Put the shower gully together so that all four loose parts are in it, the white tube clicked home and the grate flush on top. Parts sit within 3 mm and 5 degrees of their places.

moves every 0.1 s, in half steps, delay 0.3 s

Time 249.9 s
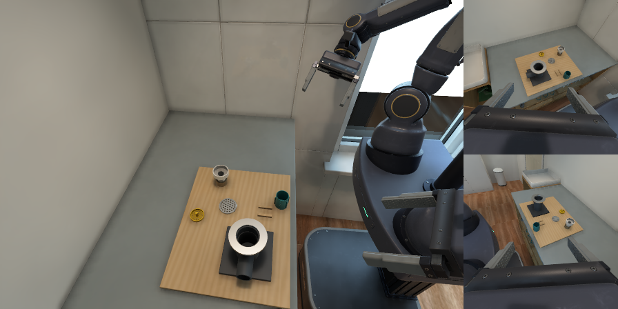C545 R564610416451560436415486551110e652533424 L554594300438568539558506581110e666546294

hold
R492510487504500498500
R478528468509498495460
R466546447517498488460
R456558432522496483460
R456562426528496479500
R458558432530496479500
R461550440530496481460
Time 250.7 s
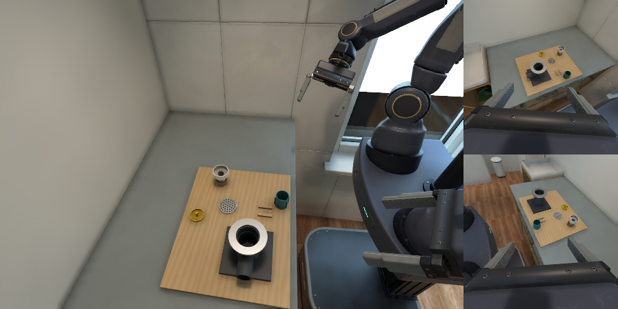C545 R559617408456568441414487549110e649532427 L554594300438568539558506582110e666546294

R463546442528496483460
R461544442528496483460e373518534
R461546442530496481460
R459552438534496478460
R459556438534498478500
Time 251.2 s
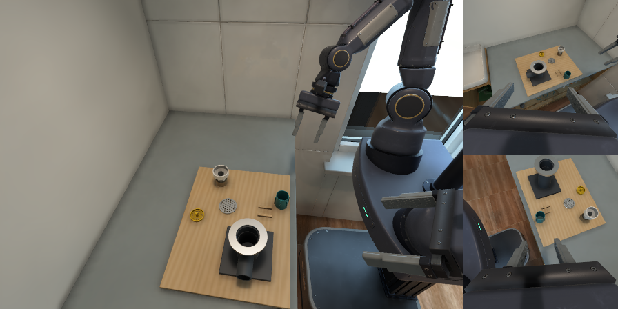C545 R549631391472587460410491542047e625534443 L554594300438568539558506582110e666546294

R459560436534496480500
R461566436532496480500
R463572440528496483500
R475566460519498488500e428540415
R488556479509498493500e460526432
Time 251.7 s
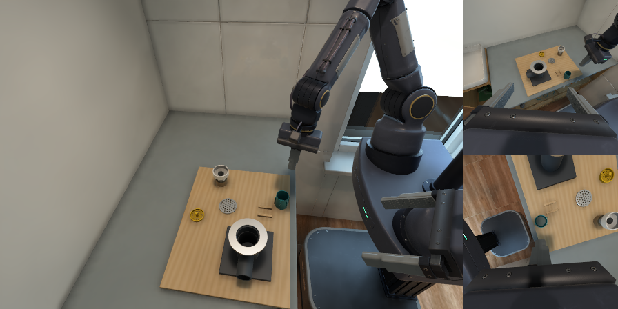C545 R538646375492599488407497536000e588541433 L554594300438568539558506582110e666546294

R497532492e487508459
R502512500500500500500
R502500502
hold
hold
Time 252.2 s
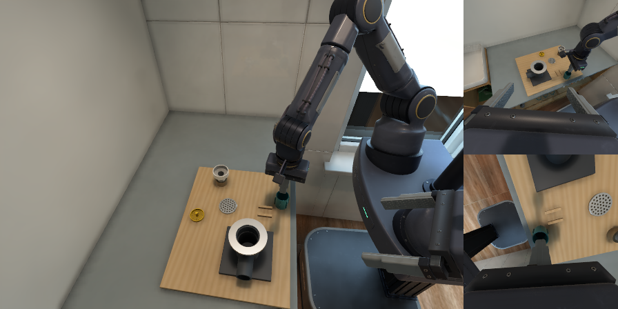C545 R533660367501600500406501534000e571550413 L554594300438568539558506582110e666546294

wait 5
R504498502
hold
R502498502
hold
hold
R502516502e498502484
R502540500e490510467
R504552500e486516461
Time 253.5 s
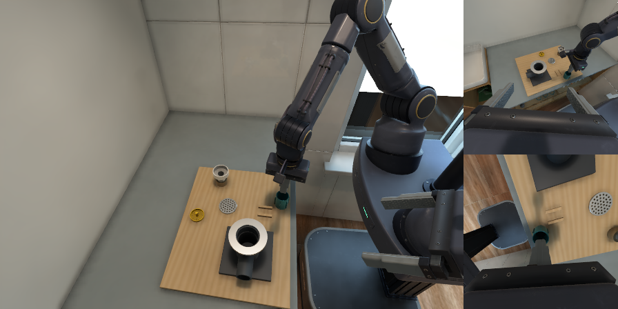C545 R534660367501600500406501534000e571550413 L554594300438568539558506582110e666546294

R502548502500500502514e486514465
R502532502e491510475
R502512502500500500500e497504488
R502502502
hold
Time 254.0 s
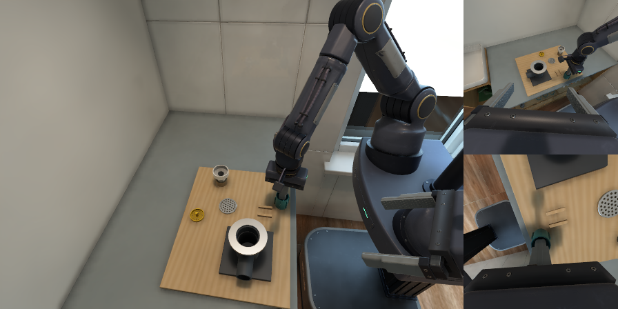C545 R534669367500600500406500534000e569552406 L554594300438568539558506582110e666546294

hold
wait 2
R498474496
R493450489
R481430472
R469428457
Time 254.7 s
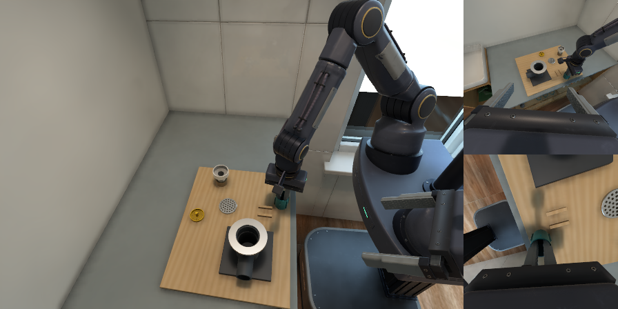C545 R534671367500600500406500534010e568553404 L554594300438568539558506581110e666546294

R460428444
R455432437
R452440433
R448444433e480526462
R446450430e475536457
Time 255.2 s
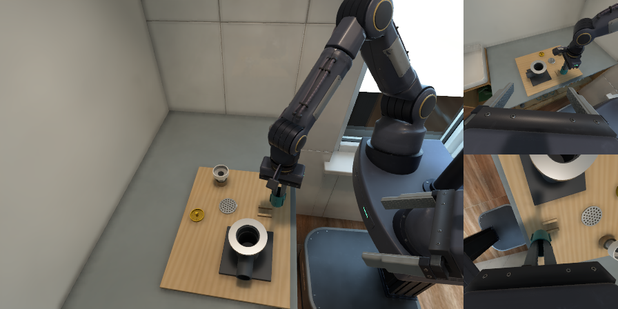C545 R527654358500600500406500534010e572549403 L554594300438568539558506582110e666546294

R446456430
R445468426
R448482429
R460502444
R474518467
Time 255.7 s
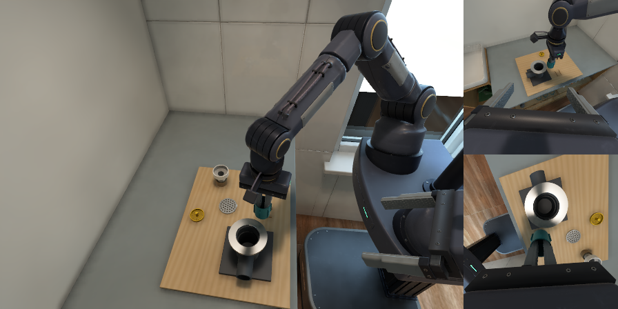C545 R513641340501600500406501534011e567557391 L554595300438568539558506582110e666546294

R488516485
R496508496
R500502500
hold
hold
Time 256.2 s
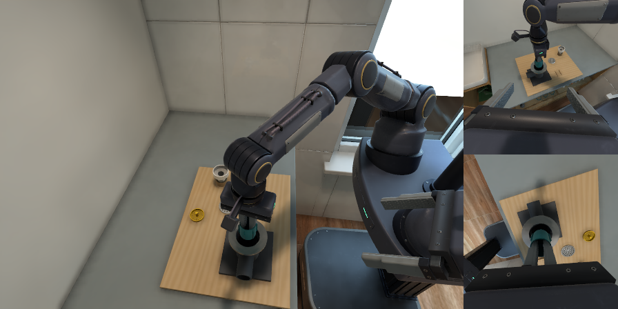C545 R504642327501600500406501534010e562570379 L554595300438568539558506582110e666546294

hold
hold
R504522504
R504548504
R504568504
R502574502
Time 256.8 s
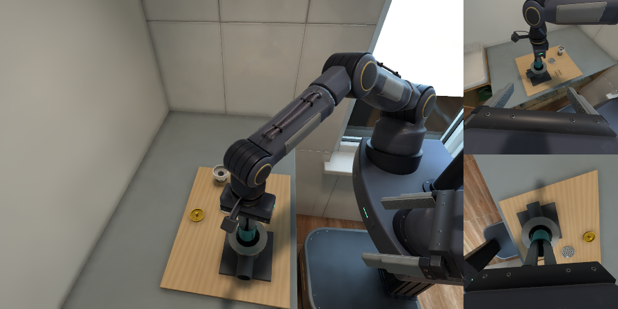C545 R504642327500600500406500534010e562570379 L554595300438568539558506581110e666546294

R502576502
R502568502
R502552502
R502534502
R500516502
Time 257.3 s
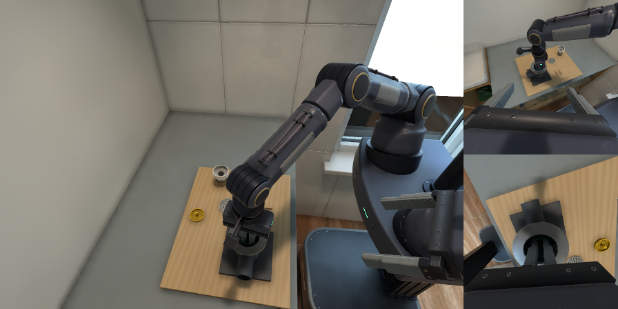C545 R505661327501600500406501534010e559576378 L554595300438568539558506582110e666546294

hold
R502500502500500500495
hold
hold
hold
R502496502500500502506
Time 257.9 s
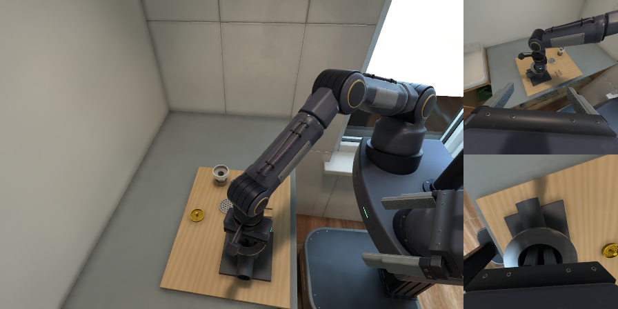C545 R505667327501600500406501534011e558579377 L554594300438568539558506582110e666546294

hold
hold
hold
hold
hold
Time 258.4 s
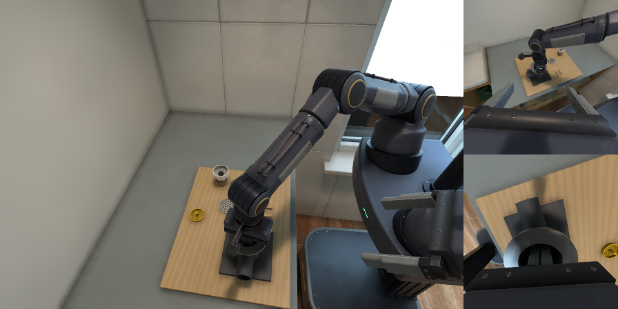C545 R505667327500600500406500534003e558579377 L554595300438568539558506581110e666546294

R502472500
R502442502e505478511
R500414502
R499408508500500500510
R495422525
R487442550
R479462579
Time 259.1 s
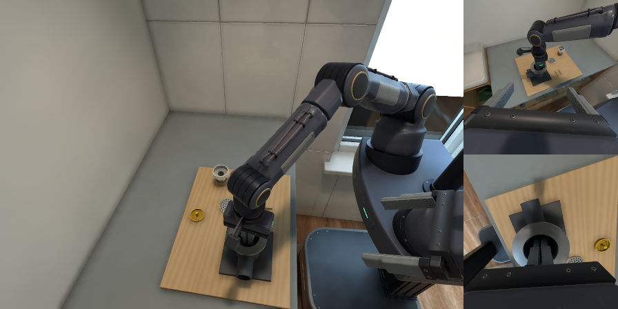C545 R504657328500600500406500534003e559575379 L554595300438568539558506581110e666546294

R473478598
R470494608
R468502610
R470510606
R470514608e487502564
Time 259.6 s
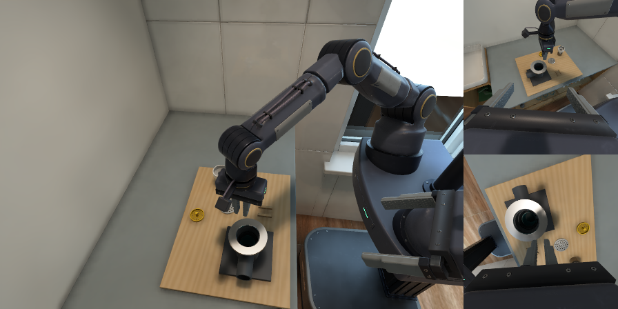C545 R500644342500600500406500534013e560566389 L554594300438568539558506581110e666546294

R472518606
R470522608
R471528600
R472532596
R482534568
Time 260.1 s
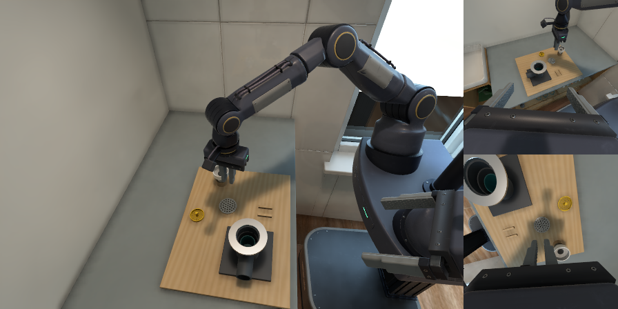C545 R491647370500600500406500534013e557565405 L554594300438568539558506581110e666546294

R491532543500500500500
R496520519
R499508508
hold
hold
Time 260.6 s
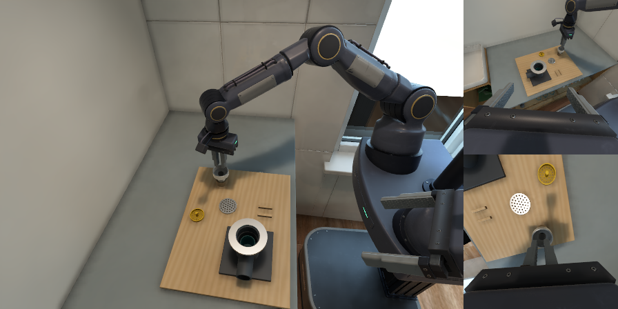C545 R485655391500600500406500534013e554570415 L554594300438568539558506581110e666546294

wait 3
R504522498
R504542498
R502548500
R500534502500500500515
R502520502
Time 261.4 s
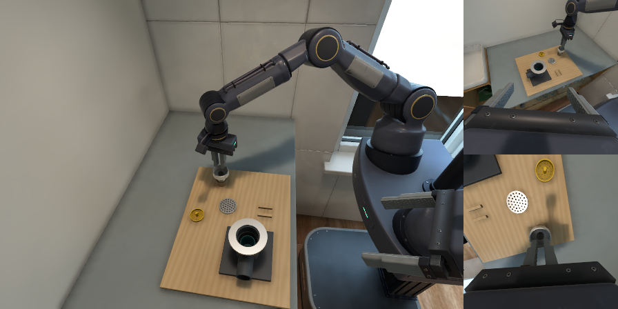C545 R484658391500600500406500534013e554571415 L554594300438568539558506581110e666546294

hold
hold
hold
hold
hold
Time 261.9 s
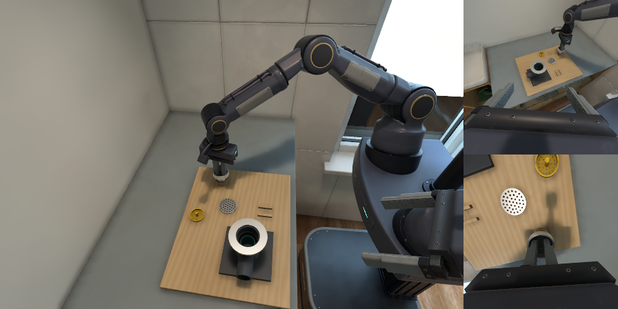C545 R485666391500600500406500534013e552575414 L554594300438568539558506581110e666546294

hold
R502470500
R502444498
R506430485
R513430468e517472492
R520434441
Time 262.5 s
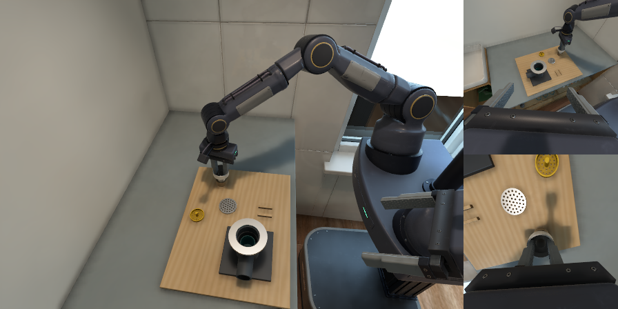C545 R485664391500600500406500534026e552574414 L554595300438568539558506582110e666546294

R527440418
R533446402
R533454400
R532458394
R535464396
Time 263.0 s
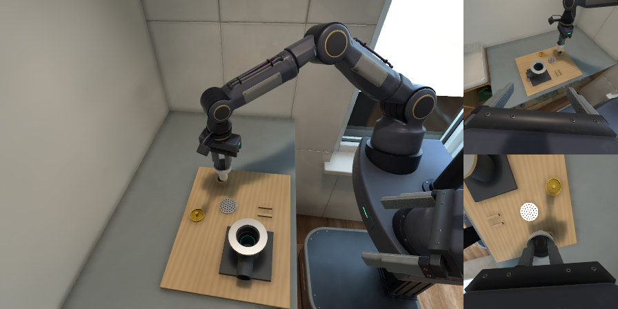C545 R488647379500600500406500534026e557566410 L554594300438568539558506582110e666547294

R536468393
R534474394
R534482394
R535490396
R529504416e503524451
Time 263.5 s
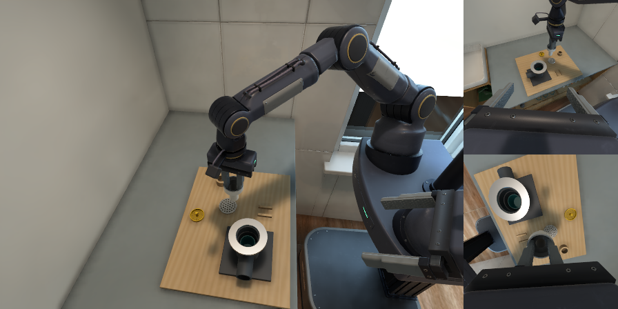C545 R497636352500600500406500534026e561563394 L554594300438568539558506582110e666546294

R520514441
R511514471
R505508491
hold
hold
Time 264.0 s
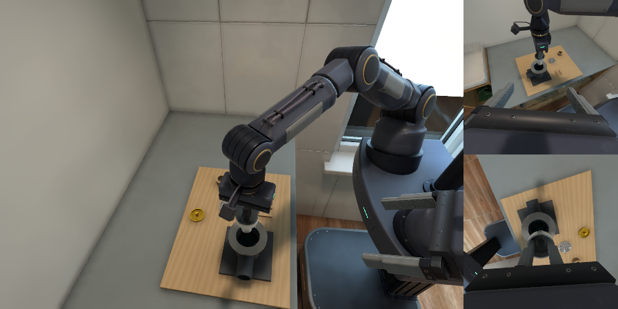C545 R504636328500600500406500534026e562569380 L554595300438568539558506582110e666546294

hold
hold
hold
R502528502
R502558504
R502570504
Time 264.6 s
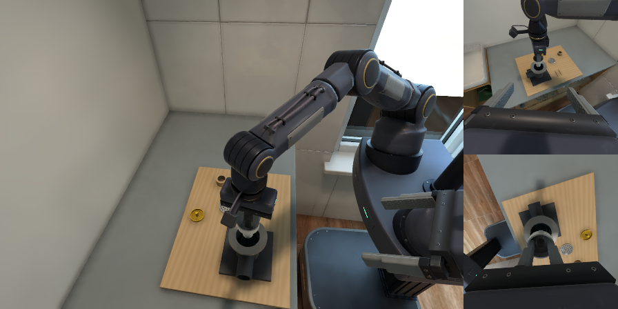C545 R505637327500600500406500534026e562569379 L554595300438568539558506582110e666546294

R500560502
R502544502
R502532502
R502532502
R502534502
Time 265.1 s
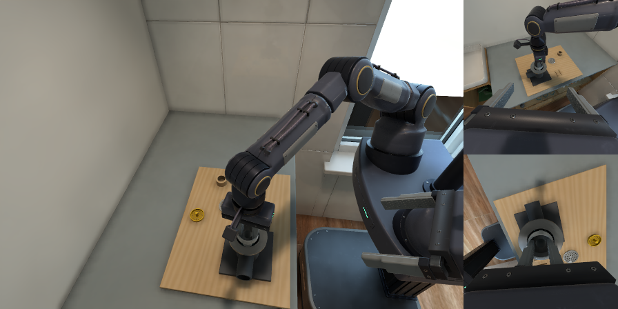C545 R504651327501600500406500534026e560573378 L554595300438568539558506582110e666546294

R502522502
hold
R502498502
hold
R502500502
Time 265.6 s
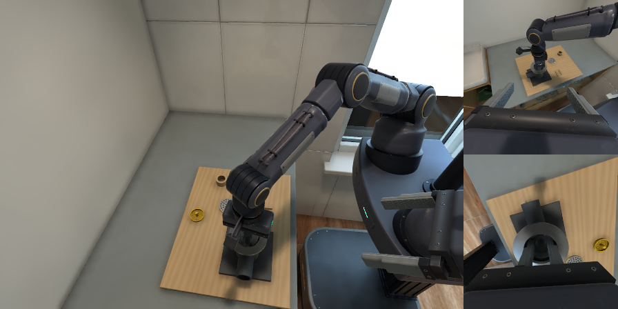C545 R505659327500600500406500534026e559576378 L554594300438568539558506581110e666546294

R502508502
R502516502
R502526502
R502534502
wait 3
R502522502
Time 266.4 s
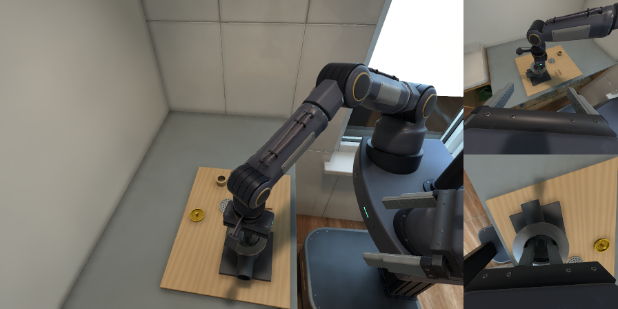C545 R505659327500600500406500534025e559576378 L554594300438568539558506581110e666546294

R502514502
R502504502
R502496502
hold
R502494502
hold
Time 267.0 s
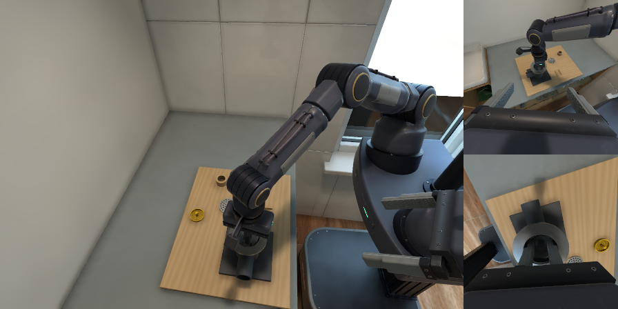C545 R504659327500600500406500534026e559576378 L554595300438568539558506582110e666546294

hold
R502494502500500500490
hold
hold
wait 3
R502488502
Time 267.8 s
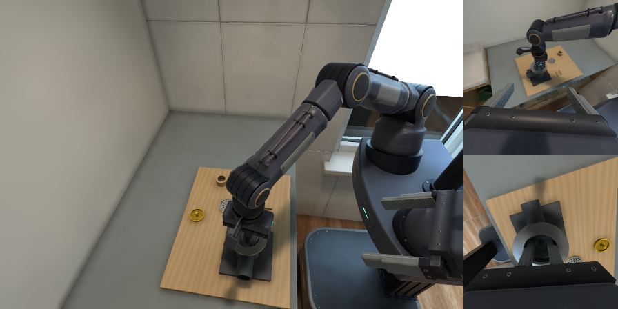C545 R504659327500600500406500534024e559576378 L554594300438568539558506582110e666546294

R502464502
R493450507498500502500
R480456520496502502500
R458472537490506503506
R436484555485510506500
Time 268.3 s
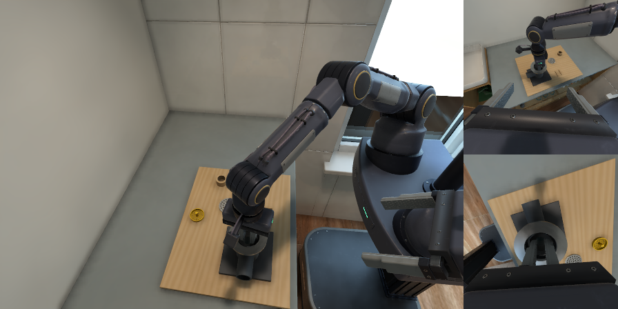C545 R504655327500600500406500534016e560574378 L554595300438568539558506581110e666546294

R421498565481512510500e471512564
R417510568477514513500
R417520568475514513500
R419528567475514513500
R423540563477514513500
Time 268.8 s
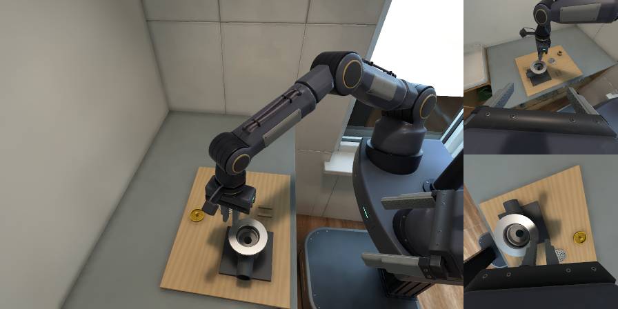C545 R491649337495599490408500540016e556573388 L554595300438568539558506581110e666546294

R428548556479514512500
R445556544485510510500
R467556530491506505500
R487542511494504503500
R498520502
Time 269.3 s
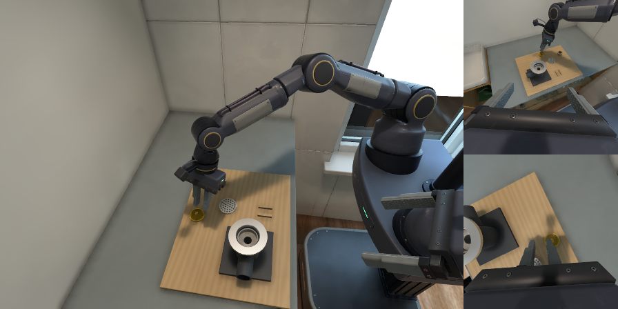C545 R470658354483594471414500551022e549583403 L554594300438568539558506582110e666546294

R502506502
hold
hold
hold
R502498500
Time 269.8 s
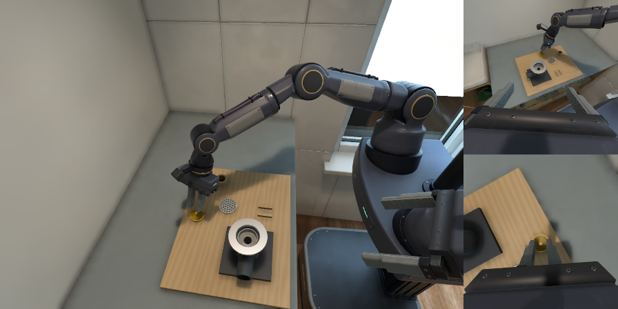C545 R465667357479592467416500554022e546589406 L554594300438568539558506582110e666546294

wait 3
R504518500
R504534500
R504540500
R500528500
R502516500
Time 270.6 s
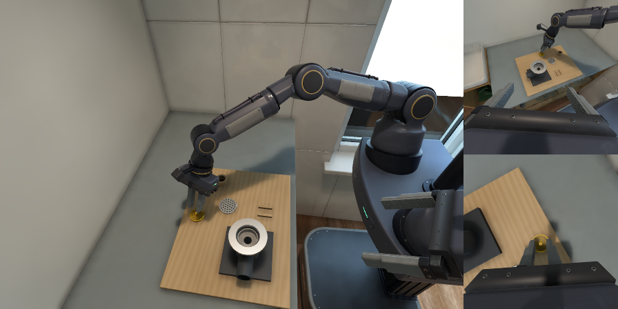C545 R465668357479592467416500554022e546590406 L554594300438568539558506581110e666546294

R502504502
hold
R502498502500500500485
hold
hold
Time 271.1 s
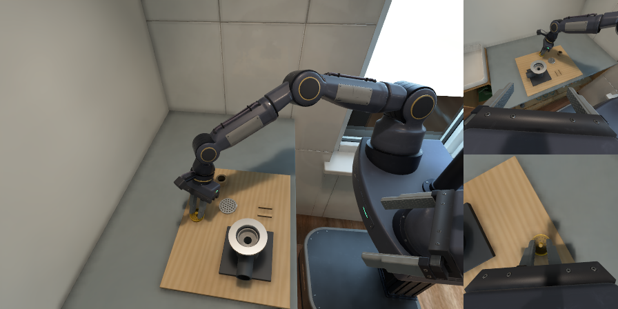C545 R465675357479592467416500554022e545594405 L554594300438568539558506581110e666546294

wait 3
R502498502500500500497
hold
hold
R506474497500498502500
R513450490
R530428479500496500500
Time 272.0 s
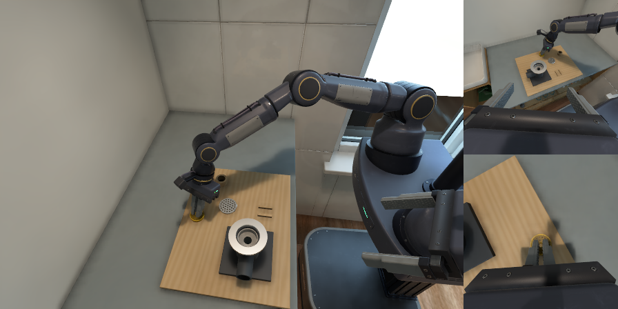C545 R465675357479592468416501554008e545594405 L554594300438568539558506582110e666546294

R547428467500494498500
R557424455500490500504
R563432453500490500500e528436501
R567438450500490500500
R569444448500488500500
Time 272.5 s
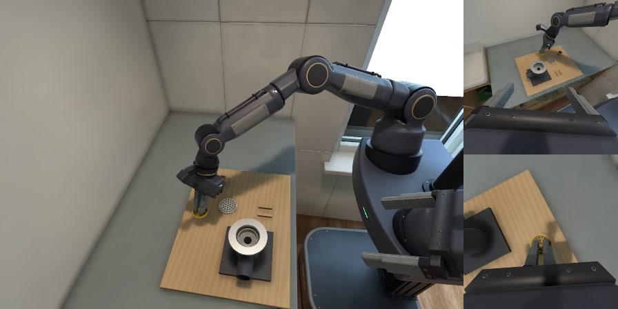C545 R471663353480592467415500552009e549582405 L554594300438568539558506581110e666546294

R572450446500488500500
R576454441498490498500
R574468443500492498500
R572482446500492500500
R556502460500494500500
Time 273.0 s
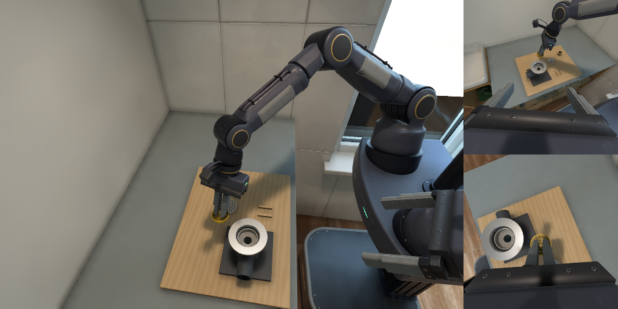C545 R488647339483592465410499543008e557566404 L554595300438568539558506581110e666546294

R539516473
R519520488
R508512497
hold
hold
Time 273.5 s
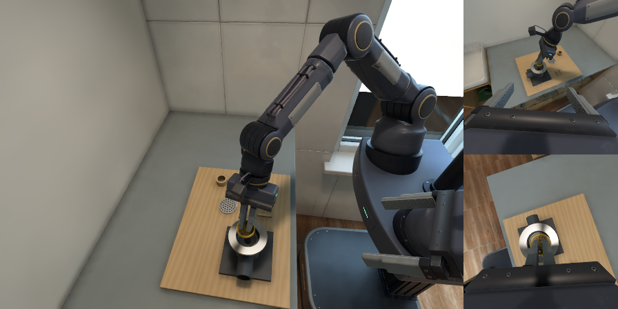C545 R504645327485592464408500538008e563559399 L554595300438568539558506581110e666546294

hold
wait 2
R502510502
R502524502
R500532502
R500532500e486518502
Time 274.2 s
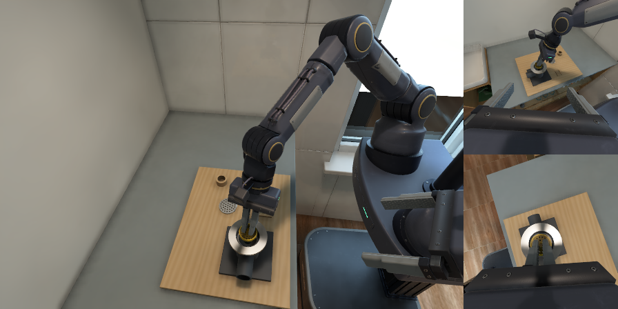C545 R504646327485592464408500538008e563559398 L554595300438568539558506582110e666546294

R502530502
R502526502500500500510
R502516502500500500506
hold
hold
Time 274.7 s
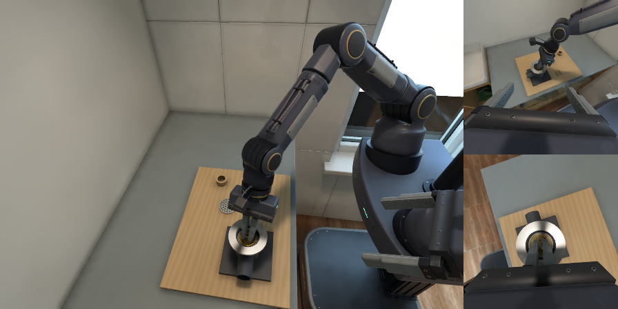C545 R504655327485592464408500538008e560563398 L554595300438568539558506582110e666546294

hold
hold
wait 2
R502474502
R501452506500500500540
R491448531500502500540
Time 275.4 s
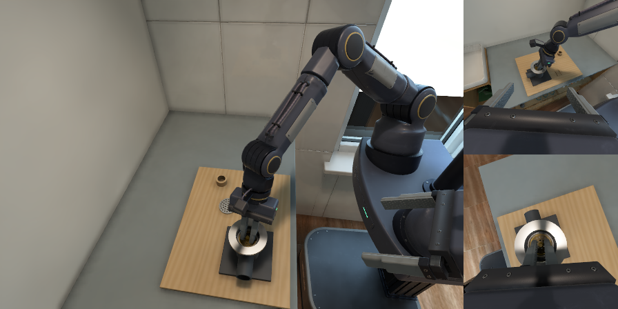C545 R504656326486592464408500538014e559564398 L554595300438568539558506582110e666546294

R481462561500504500540
R468484590502510500540
R463504603502512500540
R462526607502514498532
R463544603504514498500e483520550
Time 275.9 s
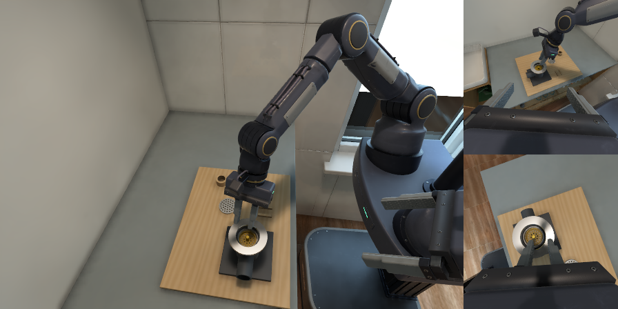C545 R501647335485592465408500540035e562560402 L554595300438568539558506581110e666546294

R468564590504514498500e478530539
R474576575502512500500e475536529
R483576550502508500500e477536515
R493560525502504500500e482530502
R499534508e490518497
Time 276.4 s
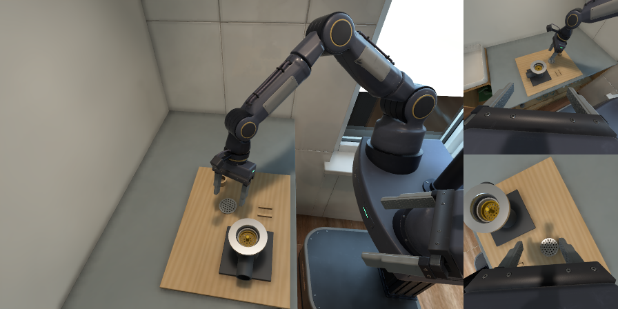C545 R491658360482594469414501551074e559563415 L554594300438568539558506581110e666546294

R500512502500502502500e496508500
R502502500e498502500
Re500500500
hold
hold
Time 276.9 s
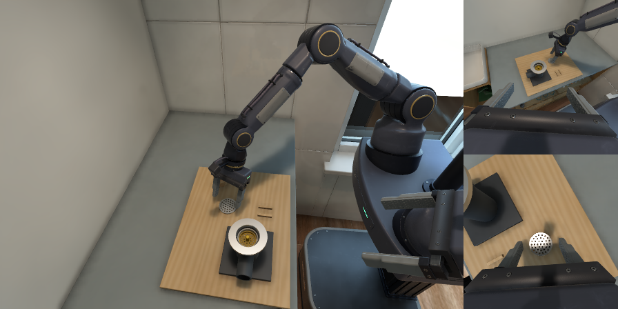C545 R489669365481594471416500554074e555569416 L554595300438568539558506582110e666546294

R502498502
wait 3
R502516500
R504534500
R504538502
R502528502
R502514502
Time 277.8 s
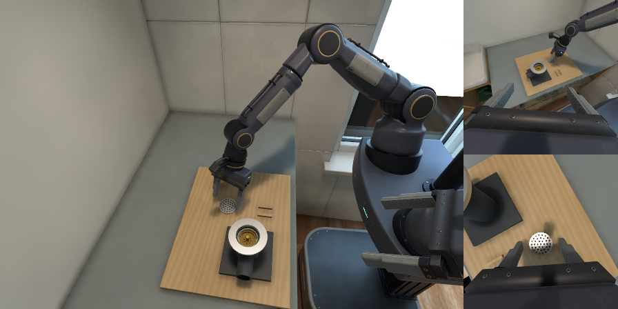C545 R489670365481594471416500554074e554570416 L554594300438568539558506581110e666546294

hold
hold
R502498500500500500478
hold
hold
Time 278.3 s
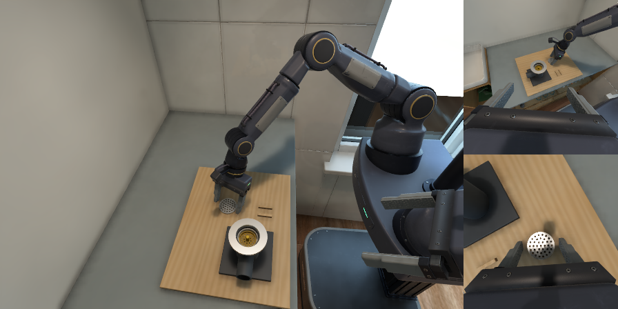C545 R489677365481594471416500554074e552573416 L554594300438568539558506582110e666546294

hold
hold
hold
hold
R502498502500500500494
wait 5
R502470498500498500500
R503440494
R508414479500494500500
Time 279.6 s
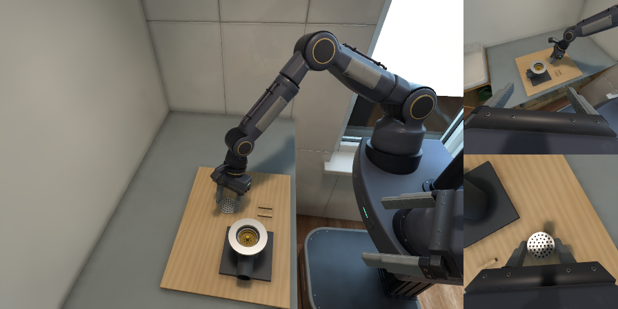C545 R490677365481594471416500554057e552573416 L554594300438568539558506582110e666546294

R518406462500490500500
R524410443500488500500
R528416426500488500500
R533436416500488500500e516480464
R536446407498488500500e512486460
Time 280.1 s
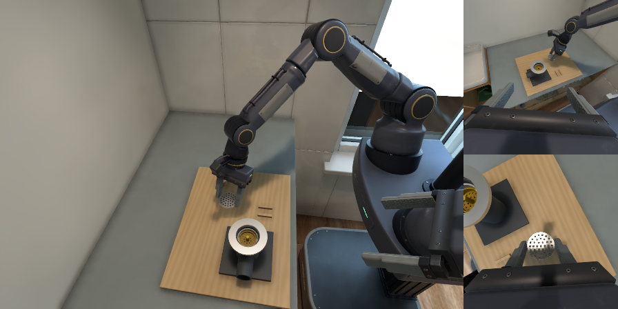C545 R491662361482594470414500551057e557565415 L554594300438568539558506581110e666546294

R539464401498490500500e509494451
R537478403500490500500
R532500422
R520514449500496500500
R511516475
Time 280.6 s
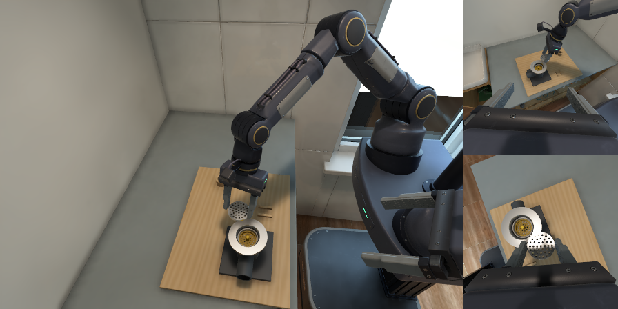C545 R499646338486594468409500542057e562559404 L554594300438568539558506582110e666546294

R505508491
hold
R502500504
hold
hold
